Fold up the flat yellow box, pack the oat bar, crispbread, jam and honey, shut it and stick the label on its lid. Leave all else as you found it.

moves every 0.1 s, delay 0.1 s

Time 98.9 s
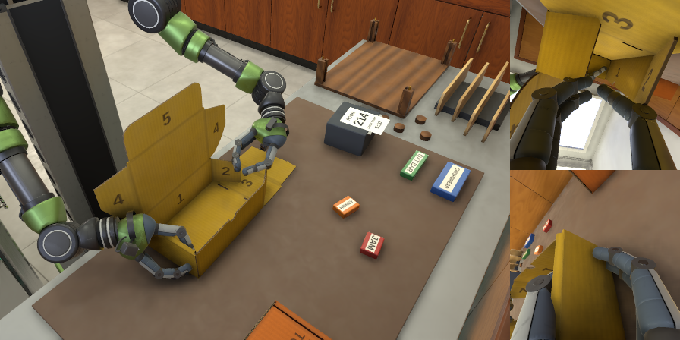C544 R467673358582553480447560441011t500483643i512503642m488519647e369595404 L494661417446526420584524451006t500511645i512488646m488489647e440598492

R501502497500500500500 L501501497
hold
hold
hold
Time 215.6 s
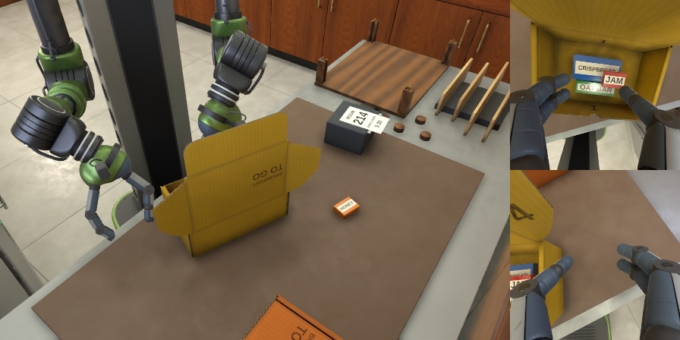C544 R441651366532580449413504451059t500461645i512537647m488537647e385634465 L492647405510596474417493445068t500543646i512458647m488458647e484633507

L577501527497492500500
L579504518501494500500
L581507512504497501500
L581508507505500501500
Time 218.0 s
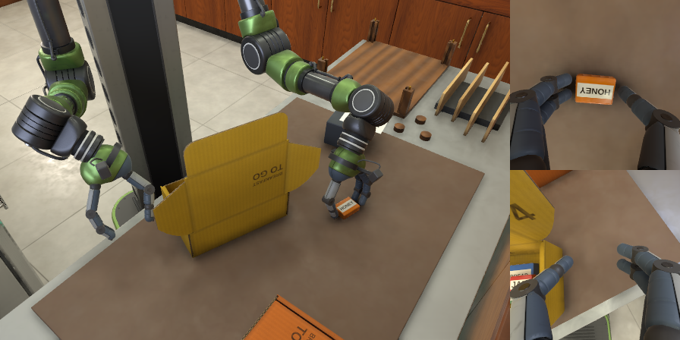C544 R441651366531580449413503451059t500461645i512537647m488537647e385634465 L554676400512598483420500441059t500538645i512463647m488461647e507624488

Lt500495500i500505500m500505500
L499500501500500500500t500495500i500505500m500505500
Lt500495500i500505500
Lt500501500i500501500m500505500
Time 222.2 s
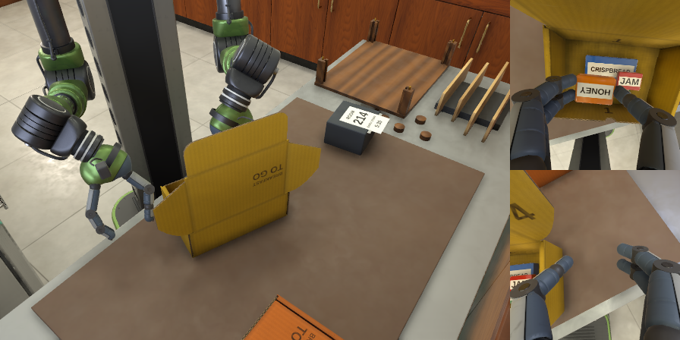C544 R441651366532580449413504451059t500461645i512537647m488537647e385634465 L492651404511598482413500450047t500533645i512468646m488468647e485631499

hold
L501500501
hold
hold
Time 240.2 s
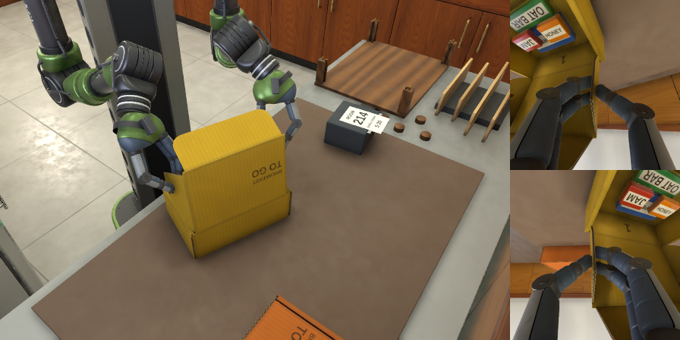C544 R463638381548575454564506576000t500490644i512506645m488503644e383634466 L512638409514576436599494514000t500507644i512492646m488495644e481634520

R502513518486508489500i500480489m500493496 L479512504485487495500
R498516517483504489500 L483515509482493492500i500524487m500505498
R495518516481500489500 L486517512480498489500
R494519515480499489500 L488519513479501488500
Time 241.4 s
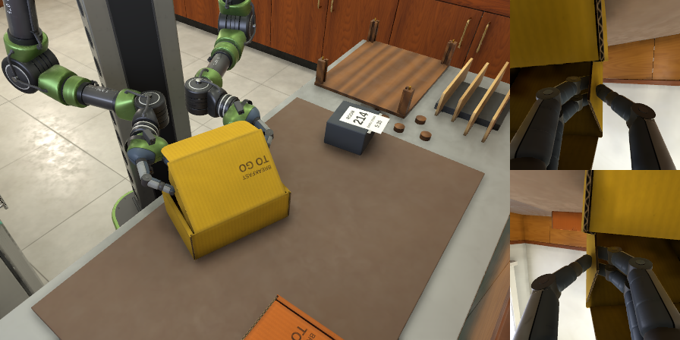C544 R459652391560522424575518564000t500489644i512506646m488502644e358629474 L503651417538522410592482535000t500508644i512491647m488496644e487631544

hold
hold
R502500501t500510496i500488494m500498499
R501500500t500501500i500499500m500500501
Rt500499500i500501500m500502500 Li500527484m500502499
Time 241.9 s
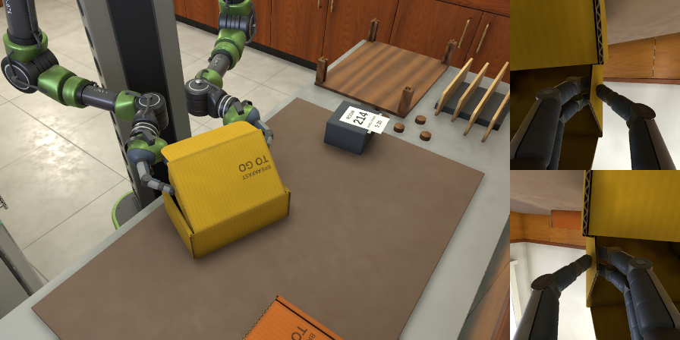C544 R459652391561522424575518564000t500488644i512506646m488502644e358629474 L503652417538522410592482534000t500508644i512491647m488496644e487631544

R500500499t500498500i500503500m500503500
R499501499t500498499i500503499m500505500
Rt500495500i500508500m500511501
R498500499t500493500i500508500m500512501
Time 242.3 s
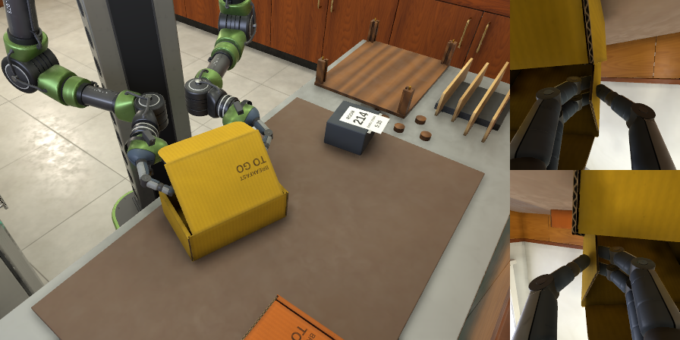C544 R459652391561522424574518565006t500484644i512510646m488505644e358629475 L503651417537522410592482534000t500508644i512492646m488495645e487631544

R496500501t500493501i500507501m500510502
R487497511t500494501
R476494521500500501500m500503501
R463489520499500504500t500501500
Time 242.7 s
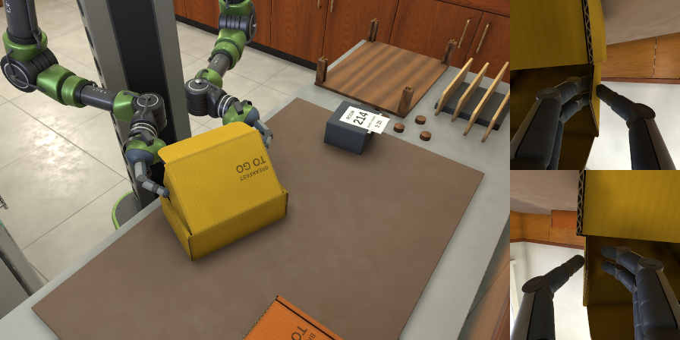C544 R457652392561522424574518565024t500476645i512517647m488516646e354628475 L503651417537522410592482534000t500508644i512492646m488495645e487631544

R457485513498501509500t500505500m500502500
R467484509497501521500
R484485510497501532500t500498500i500507500m500507500
R497487514500500539500t500487500i500515500m500515500
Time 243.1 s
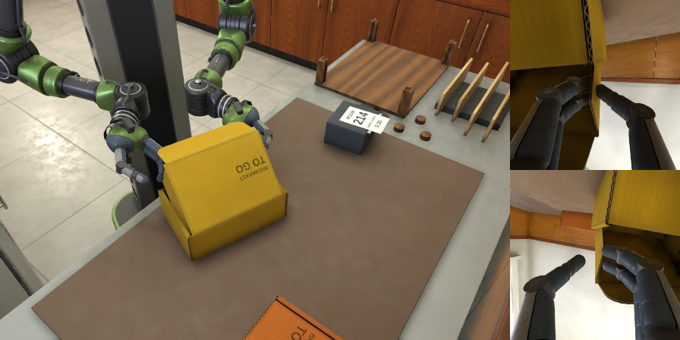C544 R445647397557529423571530564021t500480646i512518647m488518646e344623477 L502651417537522410592482534000t500508644i512492646m488495645e487631544

R501488517504498541500t500484500i500517500m500517500
R500487519508495540500i500513500 Li500527483m500502499
R500485521510492539500m500507500
R501482520511492537500
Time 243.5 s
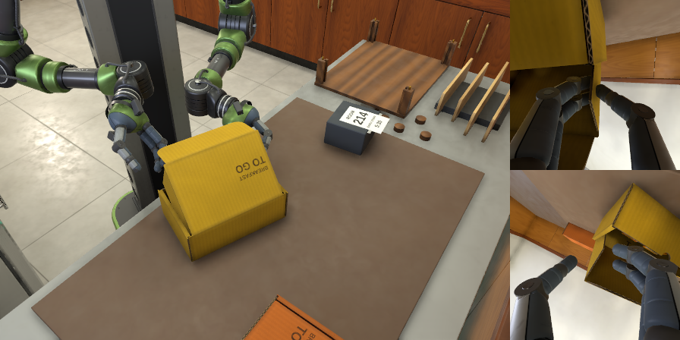C544 R444644403540555426549555568053t500465646i512534647m488534646e346625472 L502651417537522410592482534000t500508644i512492646m488494645e487631544

R503479518512493536500
R508476515515494533500t500499500
R513473512519493530500
R522470506525489524500
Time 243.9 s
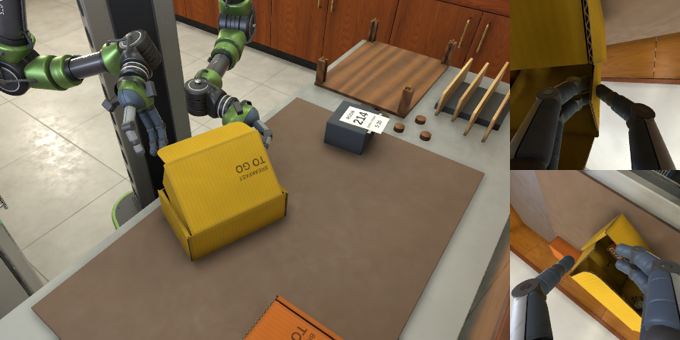C544 R445637409519577439520558579055t500463646i512536647m488536646e359630468 L502651417537522410592482534000t500508644i512492646m488494645e487631544

R530469500530485519500
R537472491532478512500
R540477483531472505500
R538486478529469499500 Lt500480490i500528482m500501500
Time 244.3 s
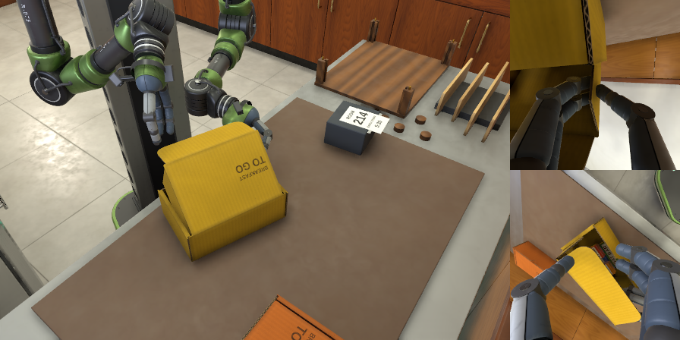C544 R455629409509595471494530595056t500463646i512536647m488536646e388634463 L502651417537522410592482534000t500508644i512492646m488494645e487631544

R534495477527468494500
R528503479527469490500
R523509483526472488500
R517517491519481490500
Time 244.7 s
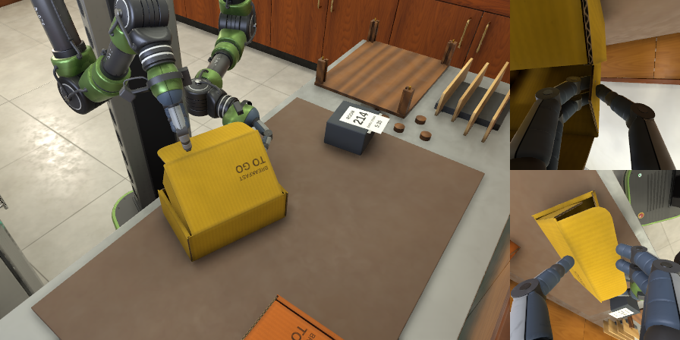C544 R467627403518598507461501592056t500463646i512536647m488536646e401632452 L502651417537522410592482534000t500508644i512492646m488494645e487631544

R512524500
R507520505
R503512505
R501504502500500499500
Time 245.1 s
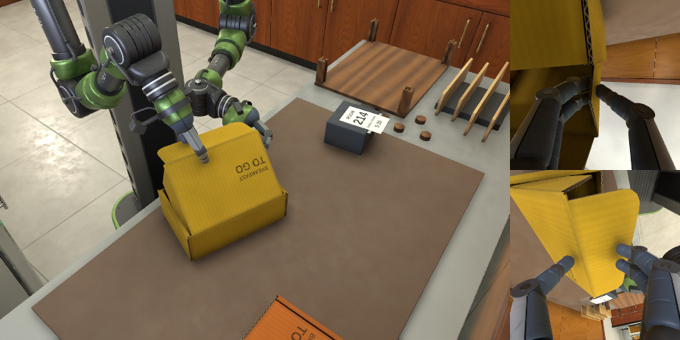C544 R471634402523595522449492586056t500463646i512536647m488536646e399632452 L502652417537522410592482534000t500508644i512492646m488494645e487631544

hold
hold
R499500501 Lt500481490i500529481
Lt500490496i500516492m500501500
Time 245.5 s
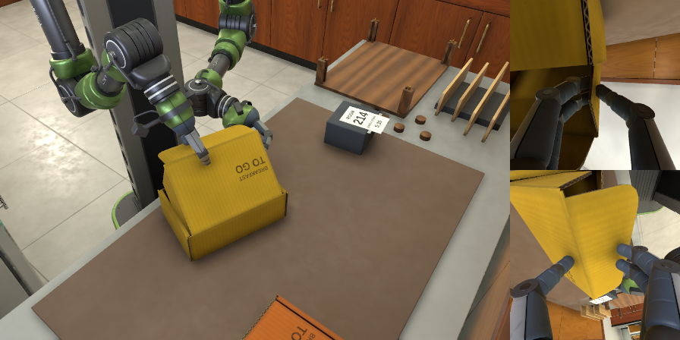C544 R471634402523595522449492586056t500463645i512536647m488536646e399632452 L503652417537522410592482534000t500508644i512491646m488494645e487631544

L499501500t500500501i500501500m500501500
Lt500502500i500499500m500498500
Lt500503500i500498500m500497500
L499500499500499500500t500503499i500497499m500495500
Lt500507500i500493500m500492501
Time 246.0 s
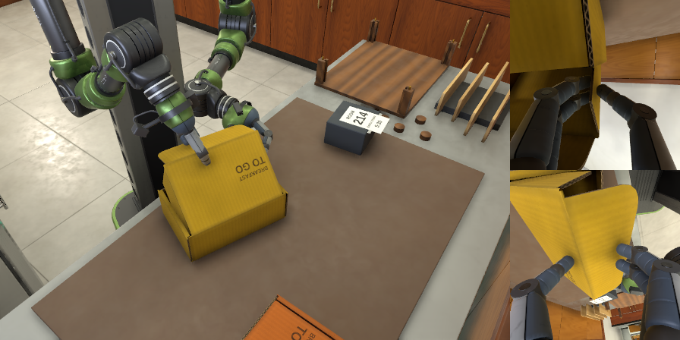C544 R471634402523595522449492586057t500463645i512536647m488536646e399632452 L502652416537522410592482534004t500511645i512489646m488491645e487631543

L498499500500499500500t500508500m500492501
Lt500506501
L496499507m500496500
L493497519i500499500m500498500
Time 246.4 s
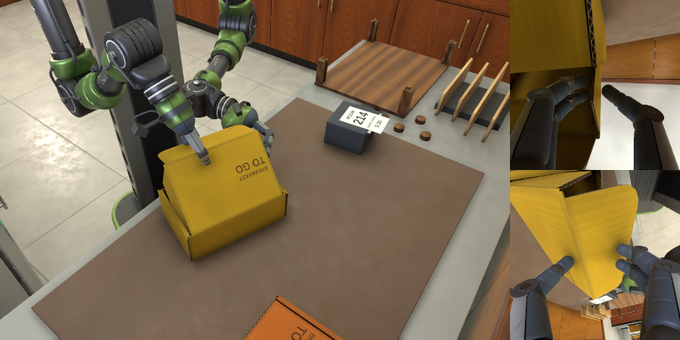C544 R471634402523595522449492586057t500463645i512536647m488536646e399632452 L502652416538522410592482535018t500518645i512483647m488484646e487631543

L494494532
L500490540
R499501501496500500500t500501500i500499500 L513486542
R497503501490499500500 L526482540
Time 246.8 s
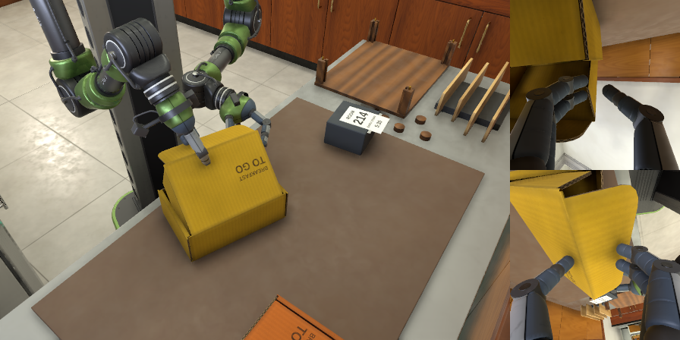C544 R471635402523595522449493586056t500463645i512536647m488536646e399632452 L502649428538522410592482534019t500519645i512482647m488483646e492628552

R495504501485499501500t500503500i500497500m500498500 L537480537
R494505501481499501500t500506499i500495499m500496499 L542478534
R495506501480500501500 L536481527
R497507502480501501500t500506499i500495499m500496500 L522487517
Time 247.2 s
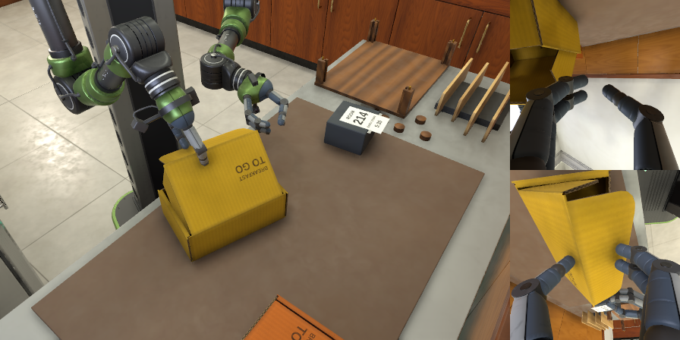C544 R470636402522597504448509585051t500466645i512534646m488533646e393633458 L515643439538523410592482534019t500519645i512482647m488483646e486621568

R498507502480502501500t500505500i500495500m500497501
R499508502480503500500t500505500m500497500
R499508502480503500500t500505500i500495500m500497500
R499508503480503500500i500494500m500496500
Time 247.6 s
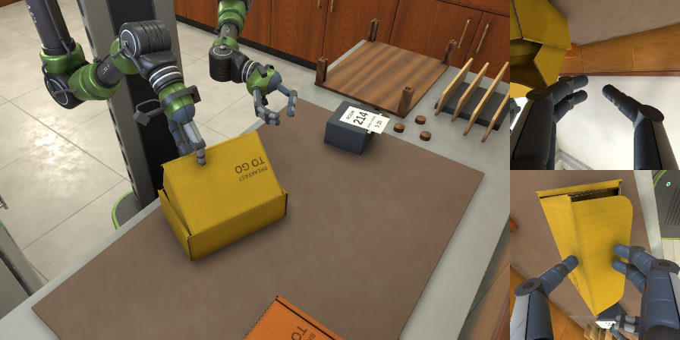C544 R470638402521596481451527583045t500470645i512533646m488530646e385634465 L517641441538522410592482534019t500519645i512482647m488483646e483620570

R499508503480504499500t500504500 L499500500
R499509503480504499500t500504499i500495499
R499510502480504498500i500497500m500497500
R500510502480504498500t500502500
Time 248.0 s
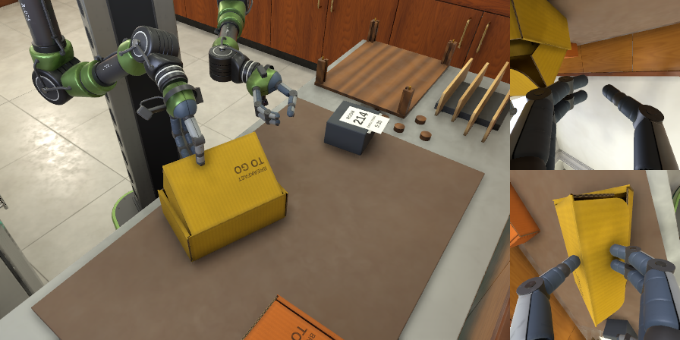C544 R469641403521589459455546576039t500472645i512527646m488528646e377633468 L517641441538522410592482535019t500519645i512482647m488483646e483620570

R500510502480504496500m500498500
R500511502480504495500t500499501i500501500m500499500
R499512502480503493500t500497500i500503500m500502500
R499514502481502492500t500497500
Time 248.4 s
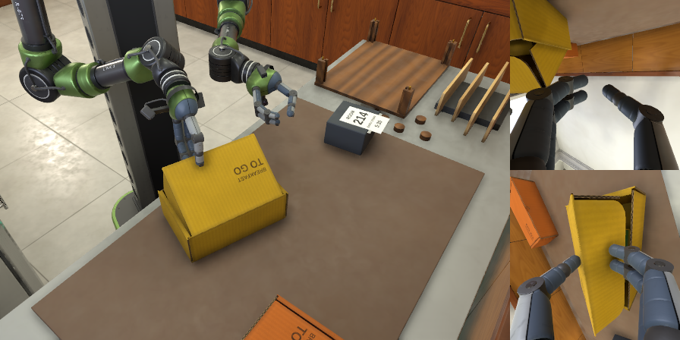C544 R469643403522576439461564566040t500471645i512528646m488528646e369632469 L517641441538522410592482535019t500519645i512482647m488483646e483620570

R498517504483500492500t500496500i500503500m500504500
R496520507486500492500
R495520508493500496500t500497500i500502500m500504501
R495516508504500502500
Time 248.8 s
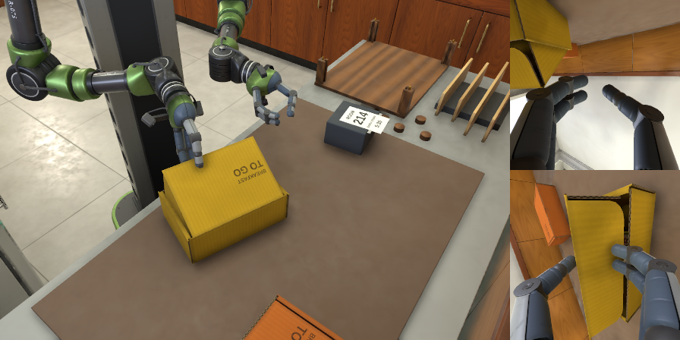C544 R468649405528563428467577555048t500466645i512530646m488531646e362631468 L517641441538522410592482535019t500519645i512482647m488483646e483620570

R496510507513500508500
R496507507519500511500t500504500m500500501
R496508507521500513500t500504500i500503500m500502500
R496510506523500514500t500507500
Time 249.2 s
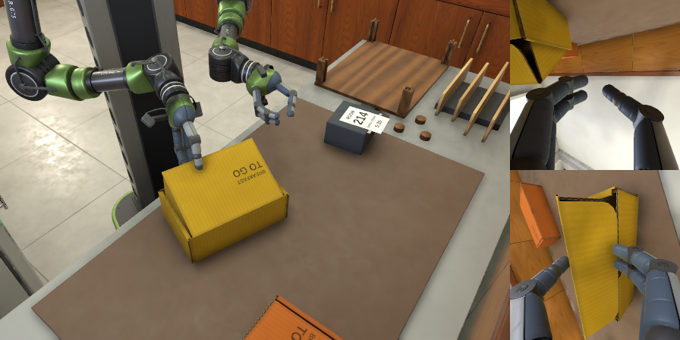C544 R467650407521576438460564565060t500456645i512531646m488533647e364631469 L517641441538522410592482535019t500519645i512482647m488483646e483620570

R496514506523500514500i500504500m500502499
R496519506524500514500t500514500
R496525506525500515500t500519500
R496532506526499516500t500526500
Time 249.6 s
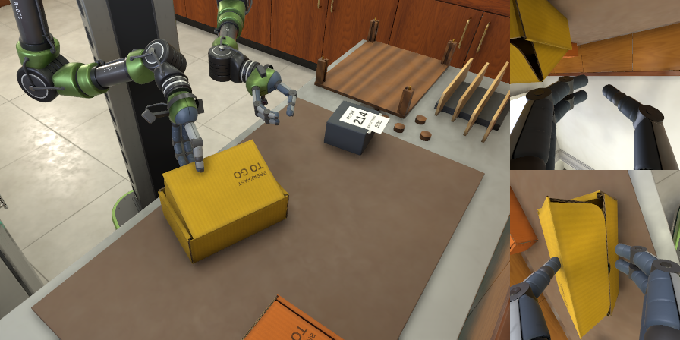C544 R466651409511589455454544577077t500441643i512535646m488535646e371633468 L517641442538522410592481535019t500519645i512482647m488483646e483619570

R496534506524499515500t500535501
R496535505t500542501
R502502497500500500500t500541503i500509500m500509500
R502502496499500500500t500545502
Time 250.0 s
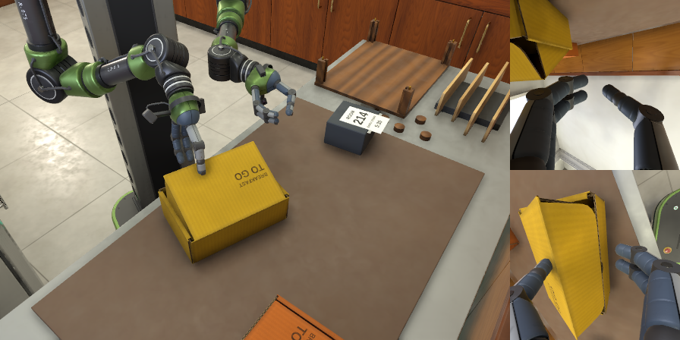C544 R465651410508592462453537580083t500436642i512536646m488537646e375633468 L516641442538522410592481535019t500519645i512482647m488483646e483620570

Rt500544501i500508500
Rt500535498 L500499500
Rt500530497
Rt500528497
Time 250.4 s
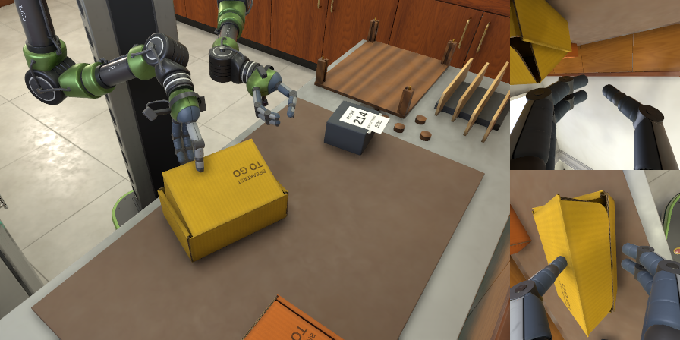C544 R466648408510590459454541579072t500455646i512544646m488544646e375633468 L517641441538522410592482535019t500519645i512482647m488483646e483620570

R498512503
R498512502
R499511501t500524497
R498511501
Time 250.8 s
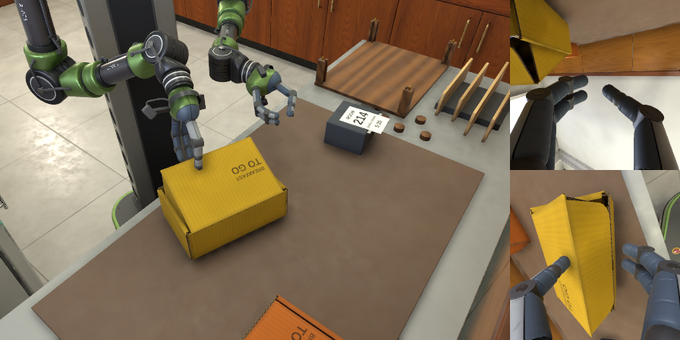C544 R466647409509591459454540579068t500459645i512544646m488544646e375633468 L517641441538522410592481535019t500519645i512482647m488483646e483620570

R498510501t500521498
Rt500518499
R498510501t500516499
R499509501t500514499
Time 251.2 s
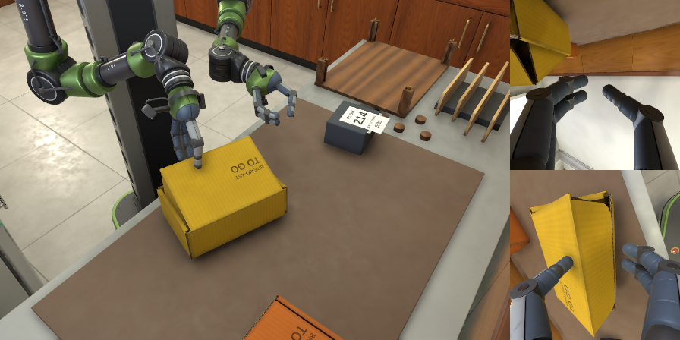C544 R466647409509591460453540579065t500462645i512544646m488544646e376633467 L517641441538522410592482535019t500519645i512482647m488483646e483620570

R499508500t500513500
Rt500511500
R498509501t500510500
Rt500509500
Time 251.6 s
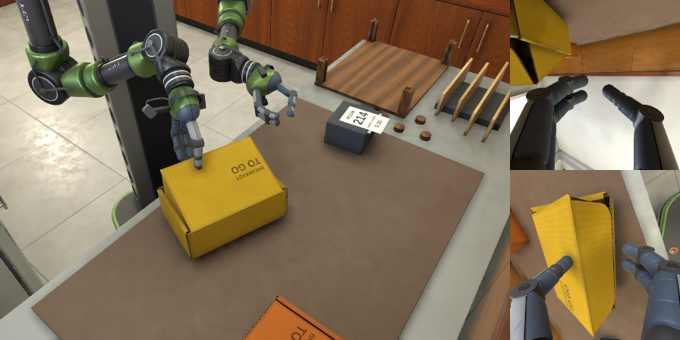C544 R466647408508591461453539579066t500461646i512544646m488544646e376633467 L517641441538522410592482535019t500519645i512482647m488483646e483620570

Rt500508500
Rt500507500
Rt500507500
Rt500507500
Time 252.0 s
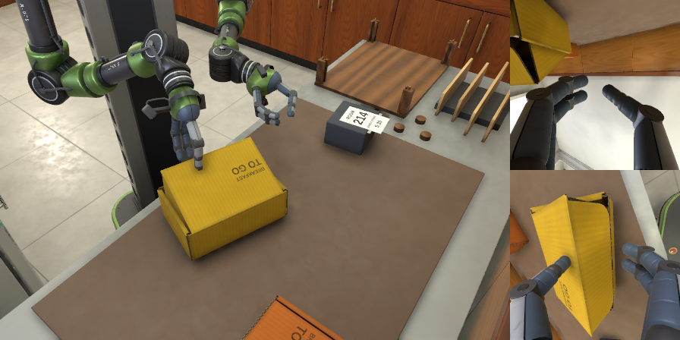C544 R466647408508592461453538579070t500457646i512544646m488544646e376633467 L517641441538522410592482535019t500519645i512482647m488483646e483620570

hold
Rt500508500
hold
Rt500508500
hold
